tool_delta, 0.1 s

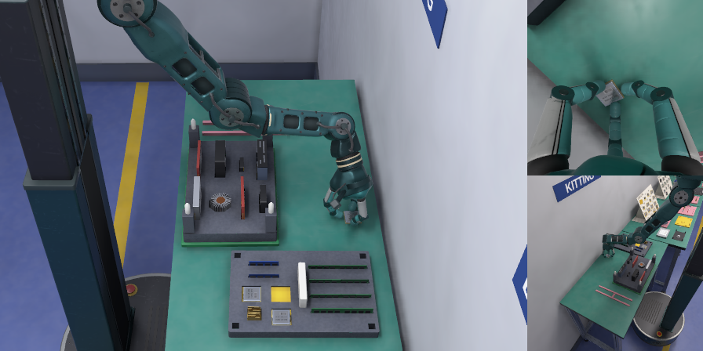R 221 1335 1190, 1 100 0, -52 1 86, 31, tips 0 -26 152, 16 9 150, -23 13 152. Base. Camera 1351, 1 71 70, 100 -1 0

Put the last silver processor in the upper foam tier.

R501501500500500500483t500506498i499499500m508496497 B500500500
